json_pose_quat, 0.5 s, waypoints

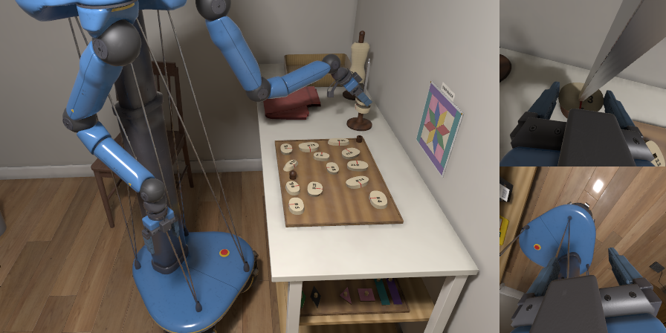R 92 -216 692, 0 0 -100, -27 -96 0, 94. L 504 669 934, 58 40 -71, 56 -83 0, 85. Base. Camera 835 -899 1683, -40 71 -58, 88 48 -3
{"right": {"position": [0.092, -0.216, 0.692], "rotation": [0.000, -0.991, 0.135, 0.000], "gripper": 0.094}, "left": {"position": [0.504, 0.669, 0.934], "rotation": [0.115, -0.882, -0.272, -0.366], "gripper": 0.085}, "base": [0.000, 0.000, 0.000]}

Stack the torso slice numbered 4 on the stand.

{"left": {"position": [0.505, 0.668, 0.922], "gripper": 0.094}}
